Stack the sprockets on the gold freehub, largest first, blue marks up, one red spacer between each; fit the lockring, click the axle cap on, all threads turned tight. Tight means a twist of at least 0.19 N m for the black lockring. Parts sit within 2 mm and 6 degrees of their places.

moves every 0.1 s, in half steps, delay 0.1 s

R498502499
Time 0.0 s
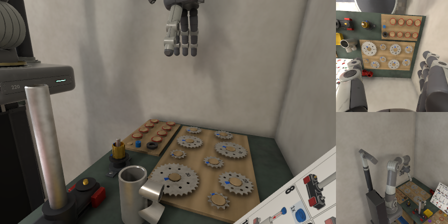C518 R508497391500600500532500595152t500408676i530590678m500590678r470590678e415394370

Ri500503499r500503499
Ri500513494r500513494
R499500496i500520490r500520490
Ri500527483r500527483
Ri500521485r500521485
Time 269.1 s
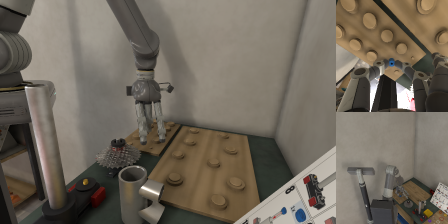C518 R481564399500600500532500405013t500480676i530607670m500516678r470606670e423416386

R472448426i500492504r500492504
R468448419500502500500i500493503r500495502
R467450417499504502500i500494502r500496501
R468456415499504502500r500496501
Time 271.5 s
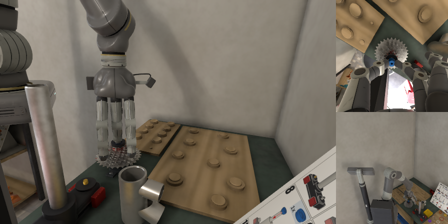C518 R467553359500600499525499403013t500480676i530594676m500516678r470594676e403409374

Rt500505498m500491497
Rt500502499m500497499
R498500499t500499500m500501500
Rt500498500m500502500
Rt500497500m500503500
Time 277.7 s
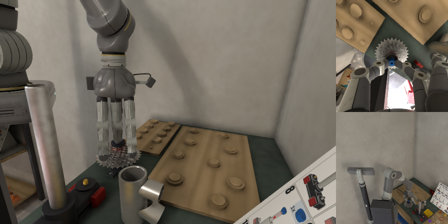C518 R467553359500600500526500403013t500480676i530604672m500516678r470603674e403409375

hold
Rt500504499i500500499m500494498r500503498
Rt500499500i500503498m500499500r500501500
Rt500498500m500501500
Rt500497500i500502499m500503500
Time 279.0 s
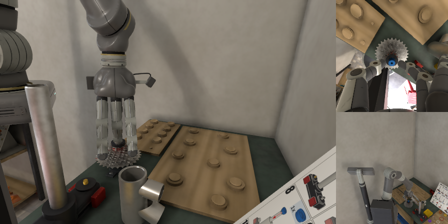C518 R467552359500600500526500403032t500472676i530622659m500526678r470623659e403408375

R498460499
R498444499r500501498
R498434499r500504496
R498436499r500503497
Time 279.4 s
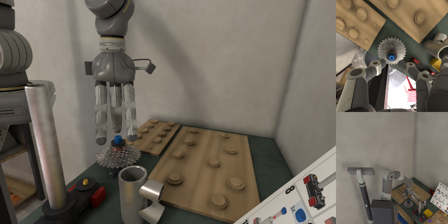C518 R467542359500600500525500403032t500471676i530624657m500526678r470620661e395407375

R498446499r500503497
R498458499
R498474499r500503497
R498490499r500503497
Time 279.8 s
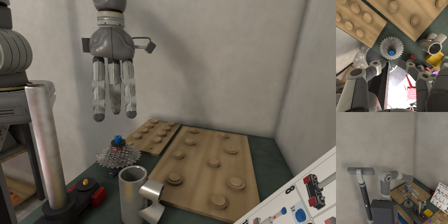C518 R467531359500600500525500403032t500471676i530624657m500526678r470619662e385406376

Rr500506495
hold
Rr500505496
Rr500503497
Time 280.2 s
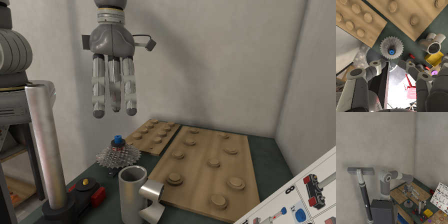C518 R467530359500600500526500403032t500471676i530624657m500526678r470623659e385406376

hold
R498504499
hold
hold
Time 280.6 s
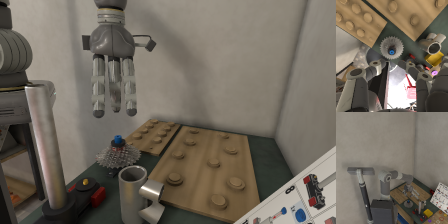C518 R467530359500600500525500403032t500471676i530624657m500526678r470625657e385406376

hold
hold
hold
hold
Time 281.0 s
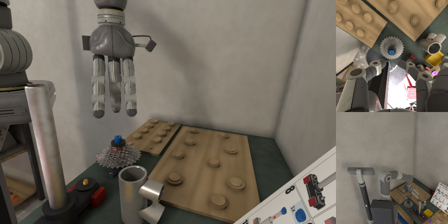C518 R467530359500600500525500403032t500471676i530624657m500526678r470625657e385406376

hold
hold
hold
hold
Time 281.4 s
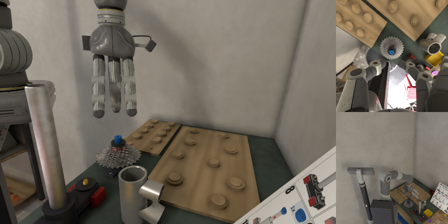C518 R467530359500600500526500403032t500471676i530624657m500526678r470625657e385406376

done
